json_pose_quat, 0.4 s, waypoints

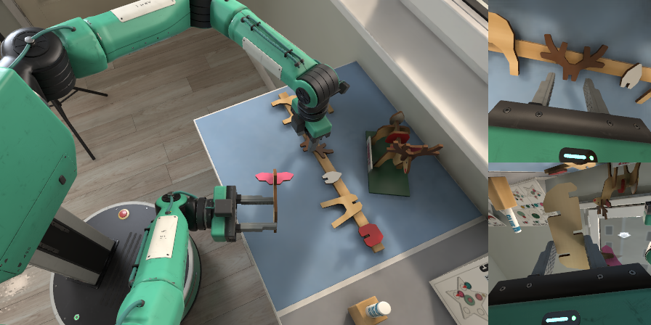R 569 132 132, 97 24 1, -24 97 0, 45. L 611 385 48, 1 0 -100, 64 -77 1, 47. Base. Camera 612 -102 798, -17 45 -88, 96 26 -6
{"right": {"position": [0.569, 0.132, 0.132], "rotation": [0.704, -0.085, 0.699, 0.088], "gripper": 0.045}, "left": {"position": [0.611, 0.385, 0.048], "rotation": [0.004, 0.941, 0.338, 0.004], "gripper": 0.047}, "base": [0.000, 0.000, 0.000]}

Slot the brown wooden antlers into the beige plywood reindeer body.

{"right": {"position": [0.569, 0.132, 0.131], "gripper": 0.035}, "left": {"position": [0.614, 0.386, 0.021], "rotation": [0.001, 0.941, 0.338, 0.007]}, "base": [0.000, 0.000, -0.001]}
